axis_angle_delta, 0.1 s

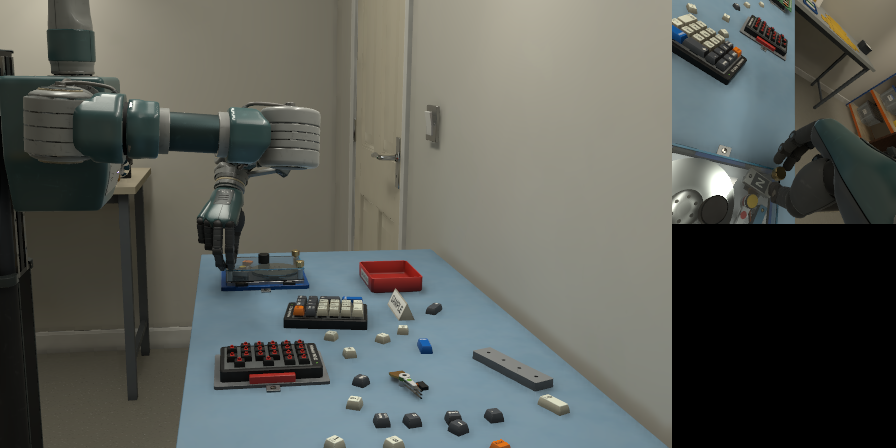R 305 66 904, 0 0 -100, -30 -95 0, 21, tips 15 29 124, 24 65 125, 6 64 126, -10 40 65, -22 40 58. Base. Camera 297 -1285 1246, 15 97 -20, 99 -15 1

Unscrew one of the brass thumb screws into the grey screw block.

position: 0.0 -0.1 0.1; rotation: 0.00 -0.02 -1.00 26.0; gripper: 2.1; thumb: 0.0 0.0 0.0; index: 0.0 0.0 0.0; middle: 0.0 0.0 0.0; ring: 0.0 0.0 0.1; little: 0.0 0.0 0.0
base: 0.0 0.0 0.0
